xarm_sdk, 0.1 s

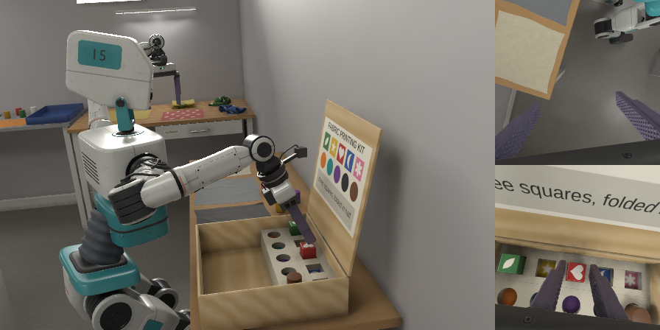R 283 -625 125, 38 -21 -90, -46 -89 1, 40. L 363 380 308, -1 0 -100, -100 0 1, 128. Base. Camera -351 -1337 642, 52 79 -33, 82 -56 -5
right.set_servo_cartesian([283.3, -625.0, 124.7, 179.5, -25.8, -27.0])
right.set_gripper_position(267)
left.set_servo_cartesian([362.8, 380.2, 308.1, 179.6, -0.2, -89.8])
left.set_gripper_position(850)
base.move(0.0, 0.0, 0.0)

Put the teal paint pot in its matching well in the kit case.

right.set_servo_cartesian([285.2, -621.4, 126.7, 179.5, -25.8, -28.0])
base.move(0.0, 0.1, 0.0)
